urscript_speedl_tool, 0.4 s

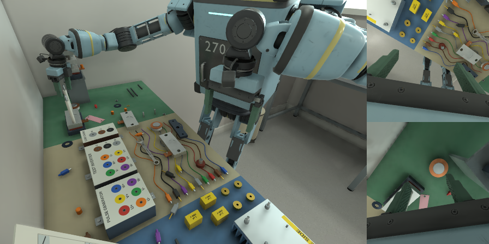R -546 407 825, -9 100 0, 2 0 100, 70. L 125 261 410, 0 100 0, -78 0 63, 110. Base. Camera 529, 2 56 83, 100 -4 0

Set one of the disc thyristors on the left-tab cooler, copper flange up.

speedl(in_tool([-0.009, 0.051, 0.055, -0.07, 0.03, 0.70]), a=5) # right
rq_move(93) # right
speedl(in_tool([0.000, 0.000, 0.000, 0.00, 0.00, 0.00]), a=5) # left
rq_move(0) # left
set_base([0.000, 0.000, 0.000])
